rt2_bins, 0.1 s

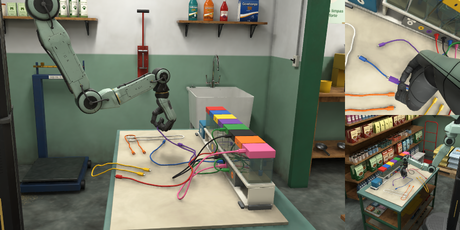R 563 49 132, -43 32 -84, 69 -48 -54, 0, tips 23 42 129, 26 62 131, 8 53 86, -14 49 76. Base. Camera 31 -1440 595, 37 90 -24, 93 -37 2

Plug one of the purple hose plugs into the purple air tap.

0 134 117 127 114 121 98 255 128 128 128 128 128 128 128 128 128 128 128 128 128 128 128
